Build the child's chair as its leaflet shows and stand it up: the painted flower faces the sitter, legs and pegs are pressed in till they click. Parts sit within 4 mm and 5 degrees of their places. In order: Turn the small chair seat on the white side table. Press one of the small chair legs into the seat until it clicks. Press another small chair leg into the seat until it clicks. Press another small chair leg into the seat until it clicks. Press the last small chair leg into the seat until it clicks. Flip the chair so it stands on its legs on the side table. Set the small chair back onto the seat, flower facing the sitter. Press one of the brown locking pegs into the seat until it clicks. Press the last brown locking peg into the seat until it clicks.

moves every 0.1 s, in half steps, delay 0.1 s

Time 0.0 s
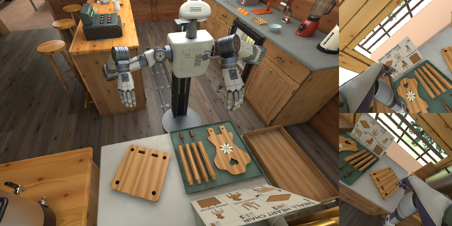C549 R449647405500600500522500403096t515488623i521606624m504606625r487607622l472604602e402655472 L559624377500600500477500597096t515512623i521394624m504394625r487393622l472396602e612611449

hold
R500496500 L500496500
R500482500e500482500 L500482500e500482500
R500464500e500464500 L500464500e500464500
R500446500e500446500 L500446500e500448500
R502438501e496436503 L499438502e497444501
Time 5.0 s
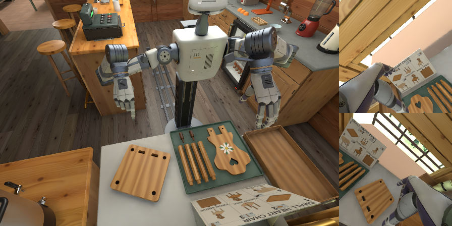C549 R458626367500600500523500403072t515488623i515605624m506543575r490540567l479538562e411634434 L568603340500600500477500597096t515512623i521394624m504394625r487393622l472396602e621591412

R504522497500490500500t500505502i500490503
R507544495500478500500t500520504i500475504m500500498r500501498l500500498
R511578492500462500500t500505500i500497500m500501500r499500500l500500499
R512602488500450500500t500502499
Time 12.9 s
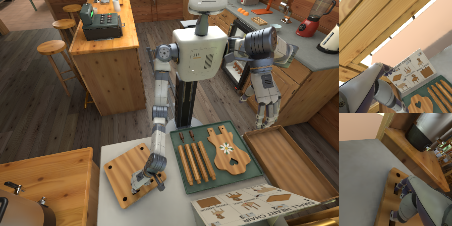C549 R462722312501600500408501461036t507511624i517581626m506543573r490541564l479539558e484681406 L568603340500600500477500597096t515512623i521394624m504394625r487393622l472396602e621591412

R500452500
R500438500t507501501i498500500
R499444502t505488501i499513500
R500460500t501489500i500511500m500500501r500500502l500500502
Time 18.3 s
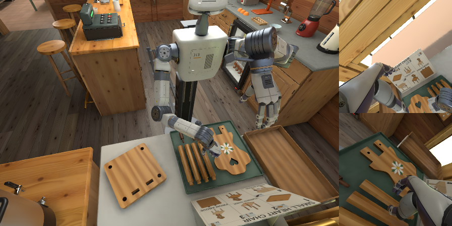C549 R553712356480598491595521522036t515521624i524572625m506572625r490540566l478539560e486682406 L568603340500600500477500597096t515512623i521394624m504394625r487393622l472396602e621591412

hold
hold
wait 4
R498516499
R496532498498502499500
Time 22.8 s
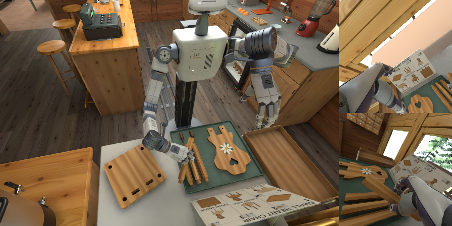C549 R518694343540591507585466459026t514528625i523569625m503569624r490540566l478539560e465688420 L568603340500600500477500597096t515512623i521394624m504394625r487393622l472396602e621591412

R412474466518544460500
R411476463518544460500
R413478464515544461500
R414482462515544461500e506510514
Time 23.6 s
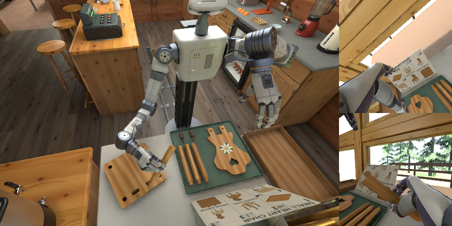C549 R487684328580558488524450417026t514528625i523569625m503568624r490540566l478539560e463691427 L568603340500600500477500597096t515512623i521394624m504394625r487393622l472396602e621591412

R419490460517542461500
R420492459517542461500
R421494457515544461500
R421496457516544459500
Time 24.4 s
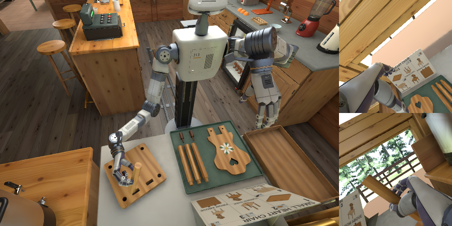C549 R456681311583520449454475415026t514528625i523569625m503568624r490540566l478539560e468692426 L568603340500600500477500597096t515512623i521394624m504394625r487393622l472396602e621591412

R429510454515542461500
R436516458515538465500
R457528470510528476500
R478532485505516489500
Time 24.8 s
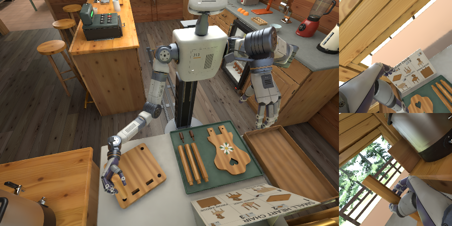C549 R443683302571507430430497429026t513528625i523569625m503569624r490540566l478539560e470690422 L568603340500600500477500597096t515512623i521394624m504394625r487393622l472396602e621591412

R494526495502506496500
hold
R500502500
hold
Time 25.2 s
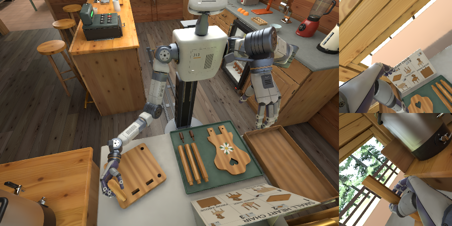C549 R441687300568506427427500432026t513528625i523569625m503569624r490540566l478539560e471690421 L568603340500600500477500597096t515512623i521394624m504394625r487393622l472396602e621591412

hold
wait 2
R500502500502502501500
R500506500503506499500
R500510500
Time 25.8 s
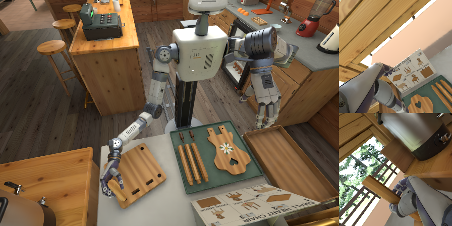C549 R441687300567507426426500433026t513528625i523569625m503569624r490540566l478539560e471690421 L568603340500600500477500597096t515512623i521394624m504394625r487393622l472396602e621591412

R500512500
R500514500
R500514500
R500510500
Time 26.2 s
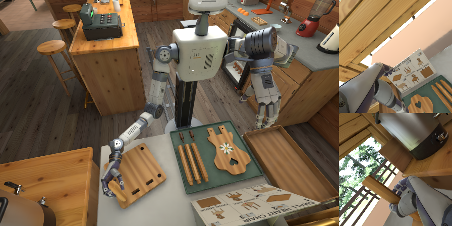C549 R441690300566507425425501434026t513528625i523569625m503569624r490540566l478539560e472690421 L568603340500600500477500597096t515512623i521394624m504394625r487393622l472396602e621591412

hold
hold
hold
R500502500t503517495i500494499m503496499r500500499l501500499
R500506500t505533487i499486496m503488496r500500497l501500497
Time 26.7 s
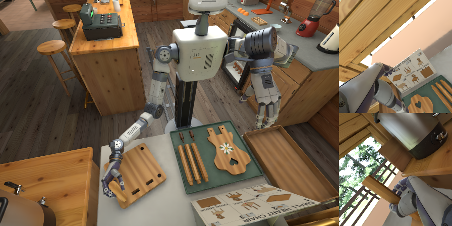C549 R441690300566507425425501434026t513528625i523569625m503569624r490540566l478539560e472690421 L568603340500600500477500597096t515512623i521394624m504394625r487393622l472396602e621591412

R500510500t507544478i498479493m502482493
R500512500t506542479m500480492r500500497
R500514500i498477492r500500497l501500498
R500516500m500479491l501501498
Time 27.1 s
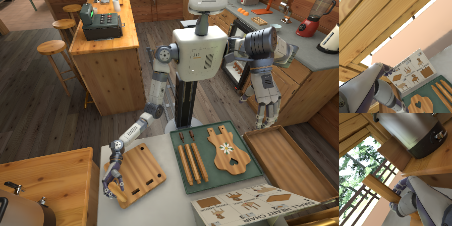C549 R441692300566507425425501434023t515531624i523569625m505569624r490540563l479539557e472690421 L568603340500600500477500597096t515512623i521394624m504394625r487393622l472396602e621591412

R500518500r500500497l501500498
R500524500r500500497l500500498
R500528500
R500532500t503540479r500501497l500500498
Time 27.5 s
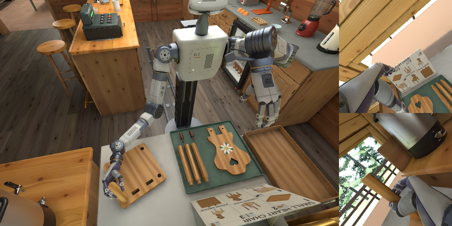C549 R441693300566506425425500434023t517531624i525569625m507569624r490540559l479540554e473690421 L568603340500600500477500597096t515512623i521394624m504394625r487393622l472396602e621591412

R501536498
R501536498
Rt502541478i496479493m498481492r499501499l500501499
hold
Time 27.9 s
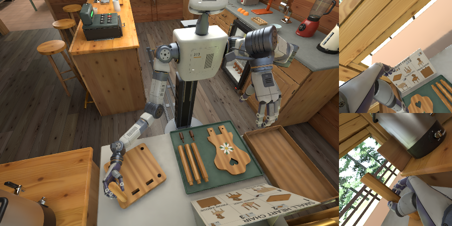C549 R441694301566505425425499434023t520531624i525569625m507569624r490541557l479540552e473690420 L569603341500600500477500597096t515512623i521394624m504394625r487393622l472396602e621591412

hold
Rr500501499l500501499
hold
R501524498
R501516498
R501510498
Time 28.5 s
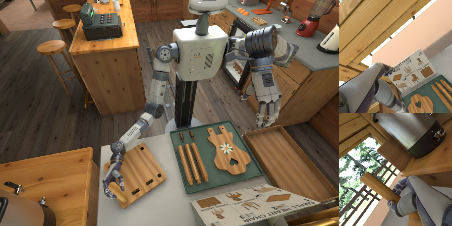C549 R441695301566505425425499434023t522531624i523569625m506569624r490542556l478542551e473690420 L569603341500600500477500597096t515512623i521394624m504394625r487393622l472396602e621591412

R501502498
R501496498
R501492498
R501490498
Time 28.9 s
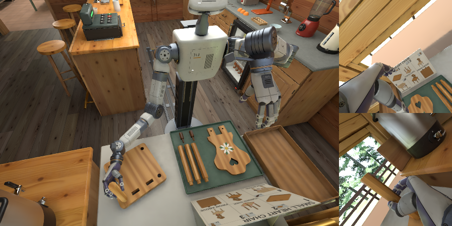C549 R441694301566507425425500434023t520531624i522569625m506569624r490542556l478542551e473690421 L568603340500600500477500597096t515512623i521394624m504394625r487393622l472396602e621591412

hold
hold
Rt504541478r500501500
hold
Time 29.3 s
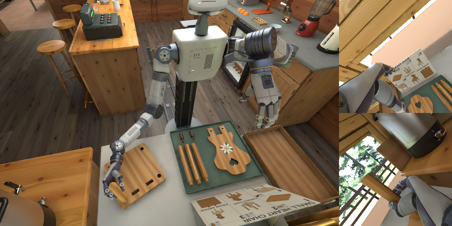C549 R441694300566507425425501434023t518531624i522569625m505569624r490542556l478542551e473691421 L568603340500600500477500597096t515512623i521394624m504394625r487393622l472396602e621591412

hold
R498500499t503532485i500483495m500485494
R500506500t501512497i500494499m500495499
R499506502t500499500i500501500m500501500
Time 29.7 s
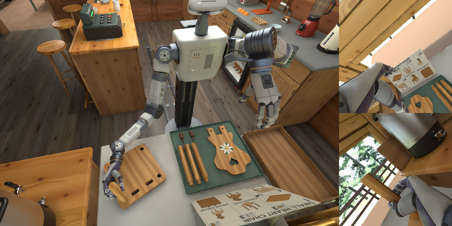C549 R441694300566507425425501434024t519531624i522569625m505569624r490543556l478542551e473690421 L568603340500600500477500597096t515512623i521394624m504394625r487393622l472396602e621591412

R498502504t500497500i499503500m500503500
R497502505t500496500i499505500m500505500
R492502512
R480500532499496502500t500498500i500502500m500501500
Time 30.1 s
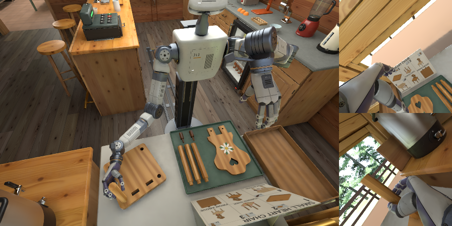C549 R440694301566507425425501434032t519527624i522573625m505573625r490543556l478542551e472690421 L568603340500600500477500597096t515512623i521394624m504394625r487393622l472396602e621591412

R474498554496492507500t498495500i501498500m500497500r500498503l500499504
R493492568493480519500t497495500i502497500m501497500r500499503l500499503
R527490569488468530500t497496500r500498507l501498506
R552488561486460538500i501499500r500499504l500499503e486512533
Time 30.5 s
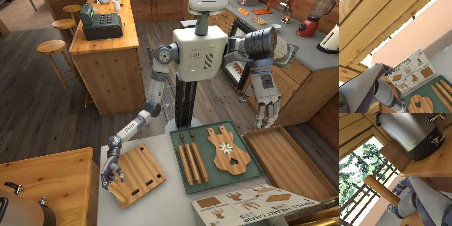C549 R438693310571510430430494429035t517522624i523572625m506572625r490542559l478541554e469693427 L568603340500600500477500597096t515512623i521394624m504394625r487393622l472396602e621591412

R565490554485456539500m500501501l500500503
R570492548485456539500r500500502l500500502
R571494546483454539500
R572494544483454539500r500500502
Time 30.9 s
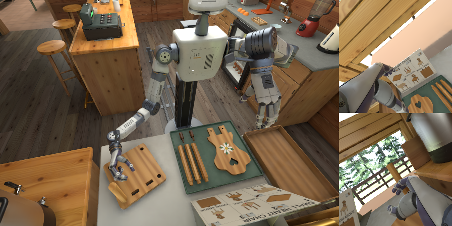C549 R450692321583524449456472415036t516521624i523572625m506573626r490541563l478540558e467695433 L568603340500600500477500597096t515512623i521394624m504394625r487393622l472396602e621591412

R573494542485456539500r500500502l501500501
R575496539485456539500
R575496537485456539500r500500502
R576498535483456539500
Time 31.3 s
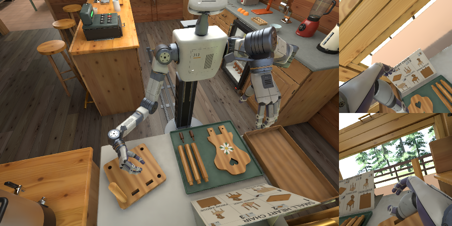C549 R464691330586541470490456411036t516521624i523572625m506573626r490541565l479539559e463695435 L568603340500600500477500597096t515512623i521394624m504394625r487393622l472396602e621591412

R576500535485456539500
R577502533485456539500
R578502532485456539500
R581504531485456539500
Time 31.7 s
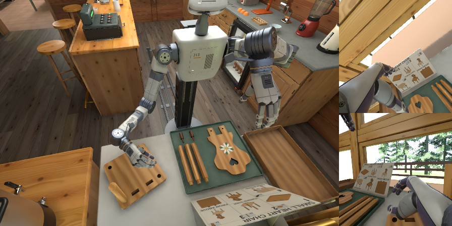C549 R478692337579561489527450418036t516521624i523572625m506573626r490541566l479540559e460694435 L568603340500600500477500597096t515512623i521394624m504394625r487393622l472396602e621591412

R580504528485458539500
R583506527485456539500
R583508525483456539500
R582510524483456539500
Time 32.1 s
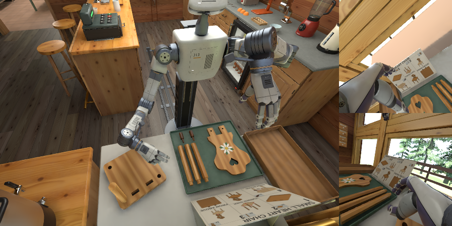C549 R493694343562579502561454435036t516521624i523572625m506573626r490541566l479540559e459692433 L568603340500600500477500597096t515512623i521394624m504394625r487393622l472396602e621591412

R582512523486458538500
R585512522485458539500e513488464
R586514520485458539500e519488460
R586516520483456539500
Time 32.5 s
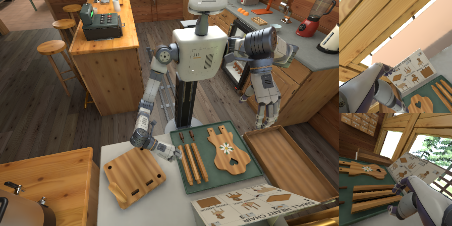C549 R507697348539592507586467460036t516521624i523572625m506573626r490541566l479540559e459690427 L568603340500600500477500597096t515512623i521394624m504394625r487393622l472396602e621591412

R587518518485458539500
R588520516486458538500
R589522514485458539500
R587524514483458539500
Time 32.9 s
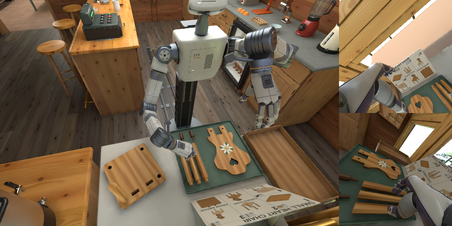C549 R523701351512599505599488488036t516521624i523572625m506573626r490541566l479540559e464687419 L568603340500600500477500597096t515512623i521394624m504394625r487393622l472396602e621591412

R587526514483458539500
R583532512485460535500
R575540510489464532500
R550546507491476522500
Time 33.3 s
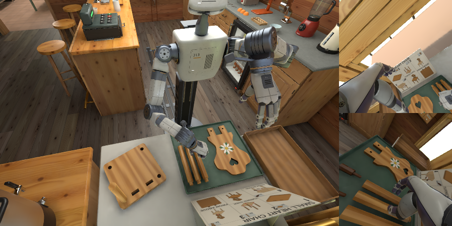C549 R537706353488599494598513515036t516521624i523572625m506573626r490541566l479540559e473683410 L568603340500600500477500597096t515512623i521394624m504394625r487393622l472396602e621591412

R527544504495486511500
R505530503
hold
hold
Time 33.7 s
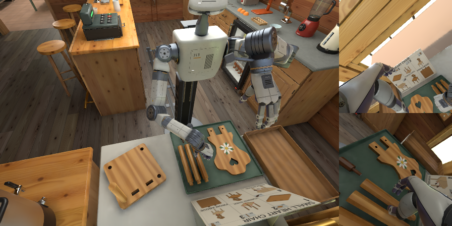C549 R542713354481598490595521523036t516521624i523572625m506573626r490541566l479540559e478682408 L568603340500600500477500597096t515512623i521394624m504394625r487393622l472396602e621591412

R501500498
hold
hold
hold
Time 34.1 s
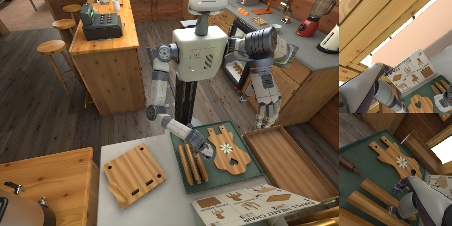C549 R542714354481598490595521523036t516521624i523572625m506573626r490541566l479540559e478682408 L568603340500600500477500597096t515512623i521394624m504394625r487393622l472396602e621591412

R500516500
R501532498502502501500
R503540499
R505530498
R513518502
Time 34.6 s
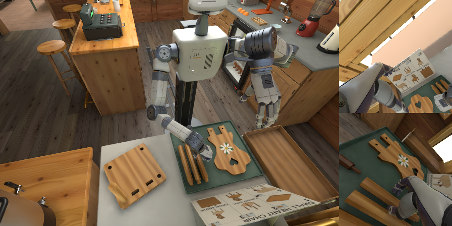C549 R542718353481598491595521522036t516521624i523572625m506573626r490541566l479540559e479683409 L568603340500600500477500597096t515512623i521394624m504394625r487393622l472396602e621591412

R516508503
R512506503
R502508501
R494510499t499502500
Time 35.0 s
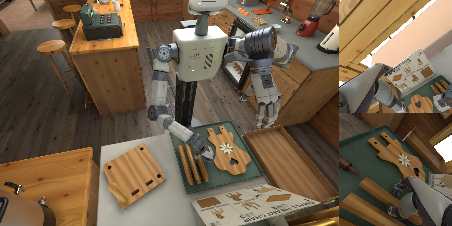C549 R544720354481598491595521522037t515520624i523572625m506573626r490541566l479540559e480684409 L568603340500600500477500597096t515512623i521394624m504394625r487393622l472396602e621591412

R492512498
Rt499503500
Rt500502500
hold
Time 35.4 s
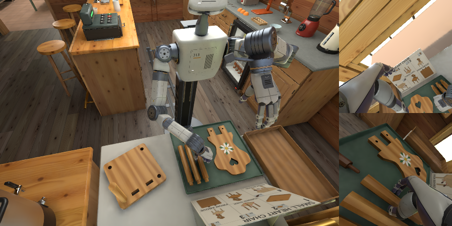C549 R544722353481598491595521522036t515521625i523572625m506573626r490541566l479540559e480684410 L568603340500600500477500597096t515512623i521394624m504394625r487393622l472396602e621591412

Ri500501500
hold
Rt500505500i498499500m498497500
Rt500509499i498498500m499495498
Rt499510499i499498501m499495499
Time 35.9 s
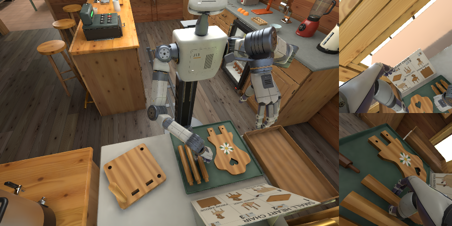C549 R543722354481598491595521522033t515523625i522571625m505571626r490541566l479540559e479684410 L568603340500600500477500597096t515512623i521394624m504394625r487393622l472396602e621591412

Rt499510498m499495498
Rt499510498i500499500m499495498
Rt499510498
hold
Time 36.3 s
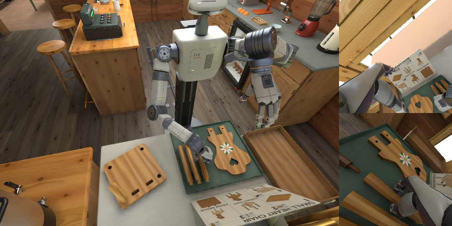C549 R543722354481598491595521522026t514528624i522571626m504569624r490541566l479540559e479684410 L568603340500600500477500597096t515512623i521394624m504394625r487393622l472396602e621591412

Rt500510498
Ri500498500
Rm500495499
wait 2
R500480500
R497456501e500496496
R479432498502510492500
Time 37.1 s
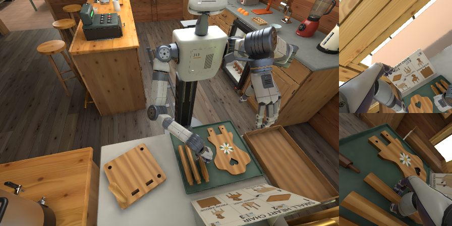C549 R543721354481598491595521522026t514529624i522571626m503570625r490541566l479540559e479684410 L568603340500600500477500597096t515512623i521394624m504394625r487393622l472396602e621591412

R453426500505520480500
R423430498510532469500
R404442500513538464500
R395452500515542461500
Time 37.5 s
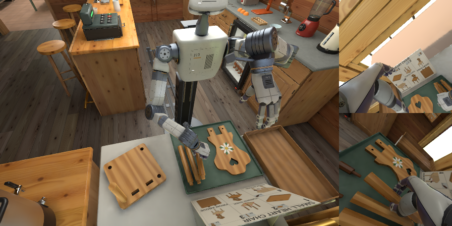C549 R537709354490599495599510512026t514530624i522572626m503570625r490541566l479540559e473684411 L568603340500600500477500597096t515512623i521394624m504394625r487393622l472396602e621591412

R395458500513542460500
R396460498514542458500e449520564
R396462498513544460500
R396464498516544459500
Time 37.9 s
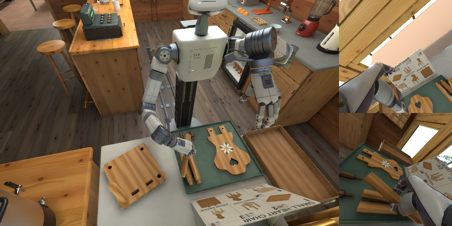C549 R518700354517599503598484485026t514530624i522572626m503570625r490541566l479540559e461688422 L568603340500600500477500597096t515512623i521394624m504394625r487393622l472396602e621591412

R396468498515544461500
R397470496516542459500
R397472496513542460500
R397474496514544458500
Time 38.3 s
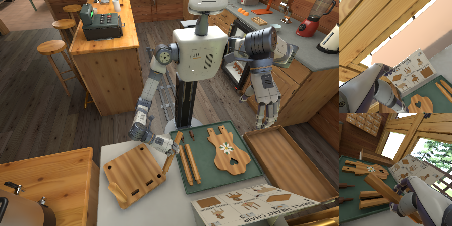C549 R500693353543590504582463456026t514529624i522572626m503570625r490541566l479540559e455690434 L568603340500600500477500597096t515512623i521394624m504394625r487393622l472396602e621591412

R399476497514544458500e501516543
R400478495516544459500e507514537
R400480495515544461500
R401484494515544461500
